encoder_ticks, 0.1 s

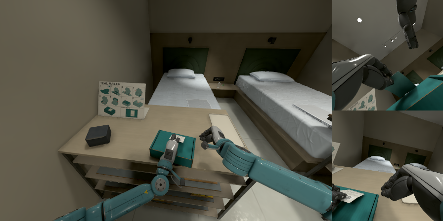R joints 51 46 -63 123 1 -70 106, 546 -143 177, 48 40 -78, 86 -41 31, 0, tips 14 39 124, 21 48 125, 4 49 125. L joints 30 13 -64 88 -85 -49 105, 554 -18 137, 90 -21 -37, -36 9 -93, 0, tips 15 -40 124, 24 -50 125, 4 -51 125. Torso joints 317. Base. Head 4 34. Camera 153 7 591, 83 6 -56, 7 -100 0
2630,2567,1326,3447,2062,1250,3258,0,14,39,124,21,48,125,4,49,125,2394,2192,1325,3054,1083,1488,3247,0,15,-40,124,24,-50,125,4,-51,125,317,0,0,2048,2097,2434

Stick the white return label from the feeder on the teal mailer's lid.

2630,2567,1326,3447,2062,1250,3258,0,15,43,123,22,50,125,4,49,125,2388,2192,1318,3042,1066,1481,3267,0,15,-56,118,20,-39,119,5,-45,121,317,0,0,2048,2096,2435
